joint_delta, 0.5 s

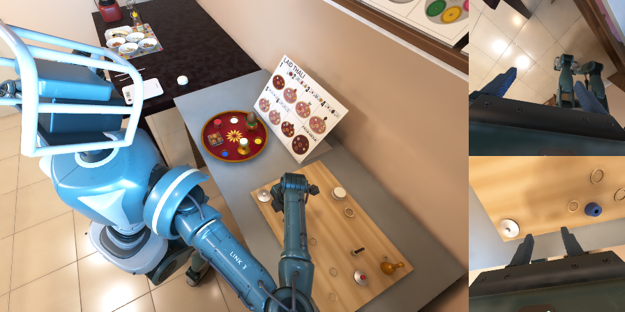R joints 80 108 -87 131 88 -82 55, 255 -431 99, 0 1 -100, -53 -85 -1, 52. L joints 109 91 -79 140 -67 109 -128, 247 329 238, 0 0 -100, 0 -100 0, 110. Torso joints 337. Base. Camera -62 -446 848, 48 31 -82, 52 -85 -1

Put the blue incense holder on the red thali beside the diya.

R493622435395502565271500 L498501498501497498499500 T501 B500500500
